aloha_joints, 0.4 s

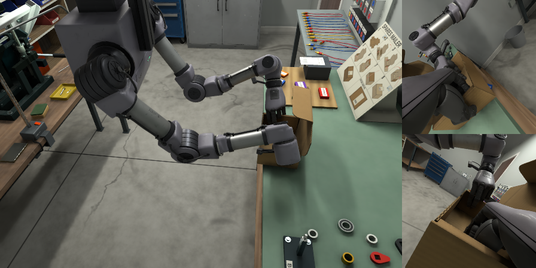R joints 27 -9 78 46 -91 -68, 547 -23 853, -1 33 -94, 18 93 32, 0, tips 22 44 81, 21 51 126, 5 43 74, -11 40 66, -27 37 60. L joints 27 -7 90 34 -105 -87, 546 112 884, 24 -5 -97, 15 99 -2, 17, tips 16 -34 123, 22 -67 125, 5 -66 124, -11 -41 61, -27 -38 55. Torso joints 464. Base. Camera 367 -829 1660, -10 73 -67, 99 9 -5
[0.470, -0.127, 1.579, 0.593, -1.837, -1.524, 0.18, 0.016, -0.034, 0.123, 0.022, -0.067, 0.125, 0.005, -0.066, 0.124, -0.011, -0.041, 0.061, -0.027, -0.038, 0.055, 0.478, -0.165, 1.356, 0.806, -1.591, -1.184, 0.00, 0.022, 0.044, 0.081, 0.021, 0.051, 0.126, 0.005, 0.043, 0.074, -0.011, 0.040, 0.066, -0.027, 0.037, 0.060, 0.464, 0.000, 0.000, 0.000]

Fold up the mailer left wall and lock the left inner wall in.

[0.470, -0.127, 1.582, 0.593, -1.839, -1.523, 0.01, 0.017, -0.051, 0.117, 0.021, -0.053, 0.121, 0.005, -0.057, 0.121, -0.012, -0.042, 0.059, -0.027, -0.039, 0.053, 0.469, -0.166, 1.346, 0.794, -1.585, -1.194, 0.00, 0.021, 0.044, 0.081, 0.021, 0.052, 0.126, 0.005, 0.044, 0.074, -0.011, 0.040, 0.066, -0.027, 0.037, 0.060, 0.463, 0.000, 0.000, 0.000]
